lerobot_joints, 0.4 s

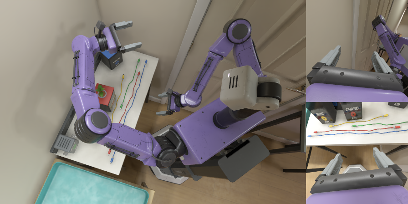R joints 127 4 60 141 24 57 99, 286 88 989, 42 53 -74, 78 -63 -1, 94. L joints 137 39 36 82 63 -90 99, 536 106 1303, -14 -99 -6, -98 15 -11, 94. Torso joints 795. Base. Camera 70 362 1967, 24 -24 -94, -52 -85 8
{"right_j1.pos": 126.8, "right_j2.pos": 3.7, "right_j3.pos": 60.1, "right_j4.pos": 140.9, "right_j5.pos": 23.8, "right_j6.pos": 57.0, "right_j7.pos": 99.4, "right_grip.pos": 100, "left_j1.pos": 136.8, "left_j2.pos": 39.0, "left_j3.pos": 36.2, "left_j4.pos": 82.2, "left_j5.pos": 63.5, "left_j6.pos": -89.8, "left_j7.pos": 99.2, "left_grip.pos": 100, "t1.pos": 795.4, "forward.pos": 0.0, "left.pos": 0.0, "turn_left.pos": 0.0}

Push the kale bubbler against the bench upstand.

{"right_j1.pos": 126.8, "right_j2.pos": 3.7, "right_j3.pos": 60.1, "right_j4.pos": 141.0, "right_j5.pos": 23.8, "right_j6.pos": 57.0, "right_j7.pos": 99.4, "right_grip.pos": 100, "left_j1.pos": 134.9, "left_j2.pos": 37.9, "left_j3.pos": 38.1, "left_j4.pos": 85.4, "left_j5.pos": 61.2, "left_j6.pos": -70.9, "left_j7.pos": 96.6, "left_grip.pos": 100, "t1.pos": 795.0, "forward.pos": 0.0, "left.pos": 0.0, "turn_left.pos": 0.0}
